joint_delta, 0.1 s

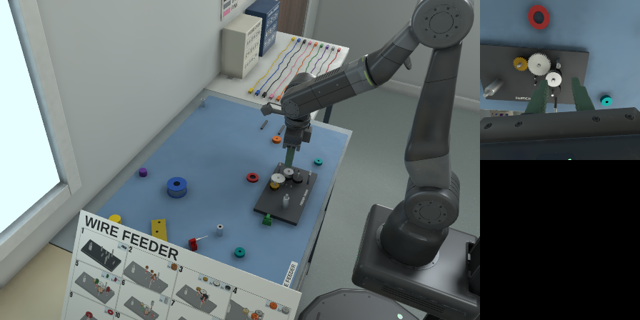R joints 1 24 106 0 50 -11, 431 -72 942, 0 0 -100, 17 -99 0, 35. Torso joints 440. Base. Camera 253 843 1688, 26 -72 -64, -92 -39 7

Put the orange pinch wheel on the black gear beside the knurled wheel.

R565512430500559460506 B500500500
